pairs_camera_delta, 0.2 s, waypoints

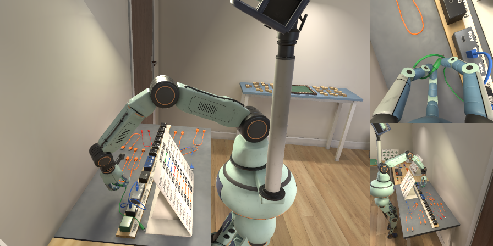R -306 283 1248, 7 64 76, 58 60 -55, 12, tips 0 -4 146, 26 15 146, -3 6 146. Base. Camera 843, 4 -91 -41

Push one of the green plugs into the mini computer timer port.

position x=+0 y=-1 z=-1 rotation rx=+0.4 ry=-10.5 rz=-13.1 grip=-12 thumb thumb_x=+0 thumb_y=+9 thumb_z=-5 index index_x=-9 index_y=-4 index_z=-4 middle middle_x=+10 middle_y=-11 middle_z=-7 | base forward=+0 left=+0 turn_left=+0.0
